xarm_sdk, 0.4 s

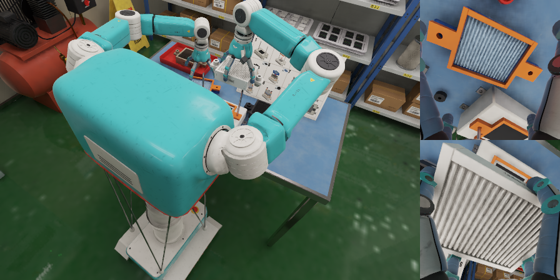R 425 -41 287, 0 0 -100, 17 99 0, 126, tips 0 -74 121, 61 0 125, 0 74 121, -62 0 125. L 528 198 111, 0 -1 -100, 100 6 0, 126, tips 0 84 116, 85 0 116, 0 -84 116, -85 0 116. Base. Camera -269 -366 836, 53 31 -79, 58 -81 6
right.set_servo_cartesian([425.2, -41.2, 286.5, 180.0, -0.1, 170.4])
right.set_gripper_position(850)
right.move_thumb(0.0, -74.3, 121.5)
right.move_index(60.9, 0.0, 124.6)
right.move_middle(0.0, 74.5, 121.3)
right.move_ring(-61.8, 0.0, 124.6)
left.set_servo_cartesian([528.4, 198.4, 110.9, 179.8, 0.5, 93.3])
left.set_gripper_position(850)
left.move_thumb(0.0, 84.3, 116.2)
left.move_index(84.7, 0.0, 115.5)
left.move_middle(0.0, -84.3, 116.1)
left.move_ring(-85.0, 0.0, 115.6)
base.move(0.0, 0.0, 0.0)

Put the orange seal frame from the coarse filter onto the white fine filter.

right.set_servo_cartesian([415.1, 5.5, 269.6, 180.0, -0.2, 170.9])
right.set_gripper_position(813)
right.move_thumb(0.0, -58.4, 126.6)
right.move_index(27.9, 4.0, 124.5)
right.move_middle(1.0, 52.1, 127.3)
right.move_ring(-28.9, 3.0, 125.4)
left.set_servo_cartesian([528.5, 198.5, 111.0, 179.8, 0.5, 93.3])
left.move_thumb(0.0, 84.5, 116.1)
left.move_index(84.3, 0.0, 115.9)
left.move_middle(0.0, -84.3, 116.0)
left.move_ring(-84.6, 0.0, 116.0)
base.move(0.2, 0.0, 0.0)
